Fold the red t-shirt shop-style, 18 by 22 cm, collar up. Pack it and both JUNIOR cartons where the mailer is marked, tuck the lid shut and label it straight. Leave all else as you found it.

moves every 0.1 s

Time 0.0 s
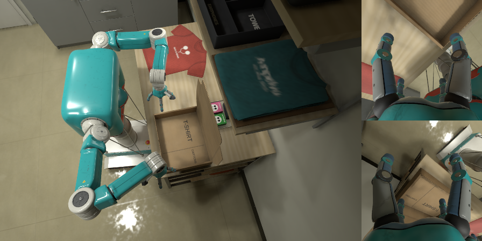C567 R474771296500600500492500600126t500427623i572500623m500572623r428500623e413712257 L473768396500600500507500400126t500573623i573500623m500427623r427500623e470729468

R499499500 L499499500
Li502500499r498500499
Li508500496r492500496
Li514500492r486500492
Li519500488r481500488
Li516500489r484500489
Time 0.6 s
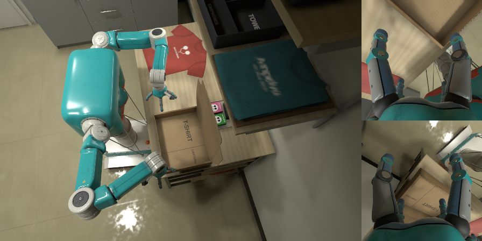C567 R474771296500600500492500600126t500427623i572500623m500572623r428500623e413712257 L473768396500600500507500400126t500573623i584500617m500427623r416500617e470729468

Li512500492r488500492
hold
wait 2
Ri502500499r498500499
Ri509500496r491500496
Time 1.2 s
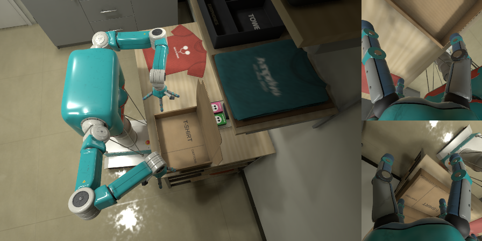C567 R474771296500600500492500600126t500427623i573500623m500572623r427500623e413712257 L473768396500600500507500400126t500573623i596500609m500427623r404500609e470729468

Ri512500494r488500494
Ri520500488r480500488
hold
Ri513500490r487500490
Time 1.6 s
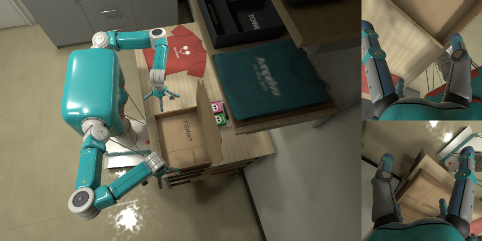C567 R474771296500600500492500600126t500427623i587500616m500572623r413500616e413712257 L473768396500600500507500400126t500573623i596500609m500427623r404500609e470729468

Ri506500495r494500495
hold
Rt500501500m500499500 Lt500499500m500501500
R500498501t500509500m500491500 Lt500491500m500509500
R500498502500499500500t500512500m500488500 L499498501500499500500t500488500m500512500e500493502
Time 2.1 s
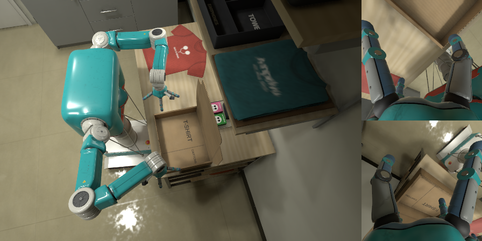C567 R474771296500600500492500600126t500429623i596500609m500570624r404500609e413712257 L473768396500600500507500400126t500571623i596500609m500429623r404500609e470729468

R499498504500497500500t500511500m500489500e502502500 L499498503500497500500t500489500m500511500e499491504
R498498507500495500500t500509499m500490499 L499498504500495500500t500491500m500511500e500492505
R499497510500493500500t500507500m500490500 L499498505500493500500t500493500m500511500e500494506
R499499513500492500500m500489500 L499499507500492500500m500511500e499496508
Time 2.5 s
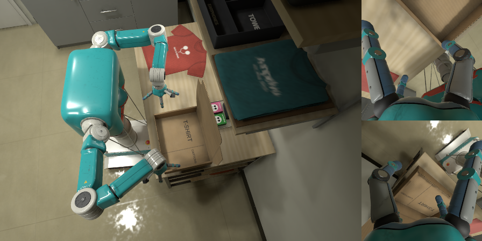C567 R474771300500600500483500599097t500444623i596500609m500555623r404500609e415713257 L472768398499600500516500401097t500556624i596500609m500446624r404500609e470725470

R500497516500490500500t500505500m500488500 L499498508500490500500t500495500m500511500e499497510
R500497519500488500500t500506500m500489500 L498497510500488500500t500494500m500511500e499498510
R499496521500486500500t500507500m500489500 L498497512500486500500t500493500m500511500e499499512
R499496524500484500500t500508500m500488500 L498497513500484500500t500492500m500512500e499500513
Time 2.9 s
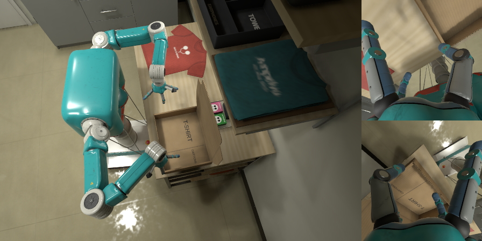C567 R474770307500600500468500595080t500450623i596500609m500544623r404500609e421718257 L472767402500600500532500405081t500550624i596500609m500456624r404500609e469724475

R499496526500484500500t500508500m500495500 L498497514500483500500t500492500m500505500
R500496526500483500500t500508500m500495500 L498497515500483500500t500492500m500505500
R500496526500483500500t500509500m500497500 L498497514500484500500t500491500m500504500
R499496526500483500500t500502500m500494499 L498497514500484500500t500498499m500506499
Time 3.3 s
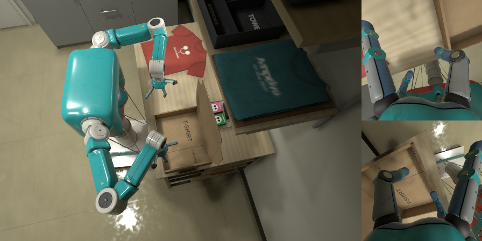C567 R474769320500600500442500582062t500461623i596500609m500536624r404500609e433724259 L472766409500600499557500418062t500539624i596500609m500464624r404500609e469723481

R499496526500483500500t500510498i498500501m500481495r502500501 L498497514500483500500t500490498i498500501m500518495r502500501
R499496527500483500500t500503500i500500499m500498500r500500499 L497497514501483500500t500497499i500500499m500503499r500500499
R499496527501483500500t500511498i499500501m500489497r501500501 L497497514501483500500t500488498i499500501m500512497r501500501
R499496526501483500500t500501501i502500498m500508502r498500498 L498497514500483500500t500500501i502500498m500492502r498500498
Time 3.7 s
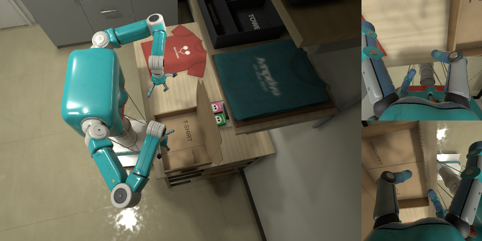C567 R474768331500600500423500564045t500468622i596500609m500526622r404500609e445729265 L471766415500600500576500435044t500532622i596500609m500474621r404500609e467722487

R499496526500484500500m500507501 L498498514500483500500
R499496526500484500500t500497501 L498497514500483500500
R499496526500483500500i502500498r498500498 L498497514500483500500i502500498r498500498
R499496525500483500500e520494519 L498497514500483500500e496499508
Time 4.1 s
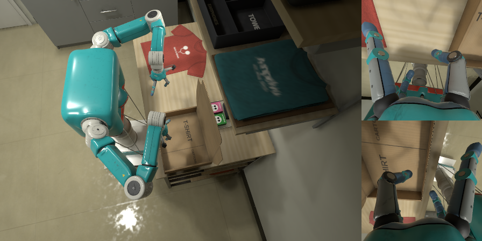C567 R474766343500600500409500542054t500466623i594500611m500534623r406500611e456732273 L471765421500600500590500457054t500534623i594500611m500467623r406500611e465721493

R499496526500483500500i503500497r497500497e518489519 L497497514500483500500i503500497r497500497e494496513
R499496526500483500500i503500497r497500497e517490519 L497497514500483500500i503500497r497500497
R499496526500483500500i503500497r497500497e517492521 L498497514500484500500i503500497r497500497
R499495526501483500500e517498522 L498497514500484500500
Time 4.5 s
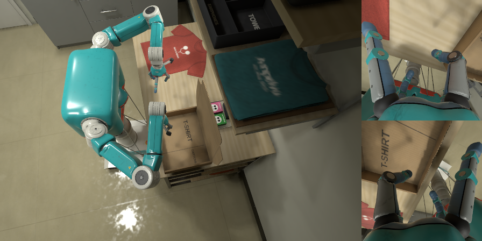C567 R474765352500600500402500521055t500466623i594500611m500534623r406500611e464727282 L470764427500600500598500478055t500534623i594500611m500466623r406500611e463720499

R499496526501483500500e516497524 L498497514500483500500
R499496526500484500500e514491523 L498497514501483499500
R499496525500485499500e512490522 L498497513501484499500
R499497522500486500500 L497497512500486500500
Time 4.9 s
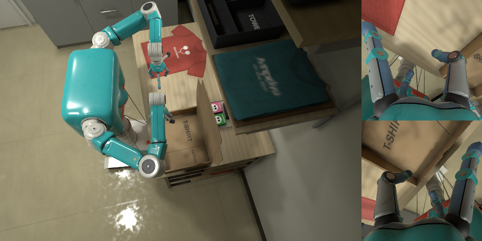C567 R474764365500600500400500494055t500466623i594500610m500534623r406500610e471724293 L470764434501600500600499506055t500534623i594500610m500466623r406500610e459718505

R500497519500488500500 L498497510500488500500
R499497516500489500500 L499498509500489500500
R499497513501491500500 L498498507500491500500
R499497510501493500500 L498498505500494500500
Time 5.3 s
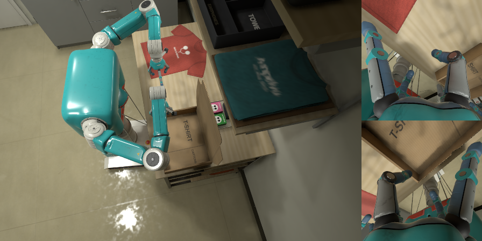C567 R474763372499600500402499479055t500466623i594500610m500534623r406500610e474725300 L469763437500600500598500521055t500534623i594500610m500466623r406500610e457717509

R499498507500495499500 L499498503500496500500
R499498504 L499499503500497500500
R499498502500499500500 L499499502500498500500
hold
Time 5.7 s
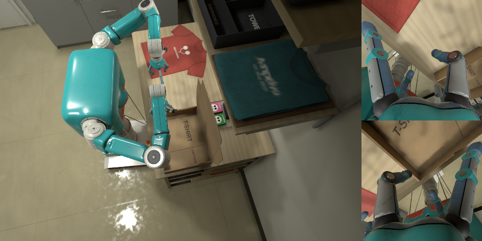C567 R474763373500600500403500475055t500466623i594500610m500534623r406500610e475724302 L469763438500600500597500525055t500534623i594500610m500466623r406500610e456717510

R499499500
hold
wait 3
R498498500 L498497500
hold
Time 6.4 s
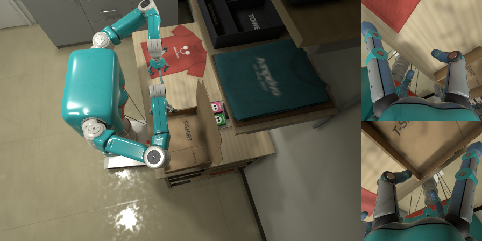C567 R474763373500600500403500475055t500466623i594500610m500534623r406500610e475724302 L469763438500600500597500525055t500534623i594500610m500466623r406500610e456717510

hold
hold
B500500501
B497500508
B492500522
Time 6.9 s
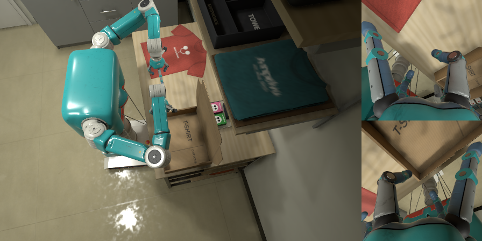C567 R474763374500600500404500474055t500466623i594500610m500534623r406500610e475724303 L468763439500600500596500526055t500534623i594500610m500466623r406500610e455717510

B488500538
R498497501 B484501550
B480502561
B477503572
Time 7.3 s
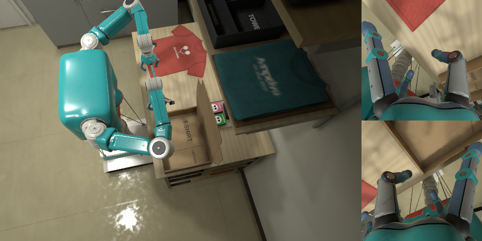C567 R470763382500600500407500463055t500466623i594500610m500534623r406500610e480724312 L456763446500600500593500537055t500534623i594500610m500466623r406500610e435717515

R499499500 L498499501 B476504582
B476506590
R500499501 B477507594
R500499501500499500500 B478509592
